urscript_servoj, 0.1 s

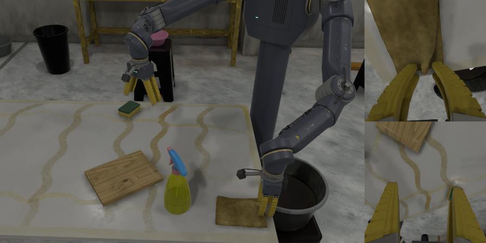R joints 72 26 -67 73 112 -123 78, 710 -205 203, 0 0 -100, 10 -100 0, 110. L joints 58 27 -56 44 88 -98 -17, 734 377 14, 0 0 -100, -85 -53 0, 33. Camera 1504 650 902, -63 -52 -57, -64 77 0
servoj([1.2546, 0.4590, -1.1651, 1.2671, 1.9593, -2.1399, 1.3672]) # right
rq_move(0) # right
servoj([1.0205, 0.4688, -0.9707, 0.7653, 1.5359, -1.7176, -0.2988]) # left
rq_move(179) # left

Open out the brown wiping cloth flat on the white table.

servoj([1.0155, 0.4696, -0.9733, 0.7705, 1.5246, -1.7057, -0.2984]) # left
rq_move(255) # left
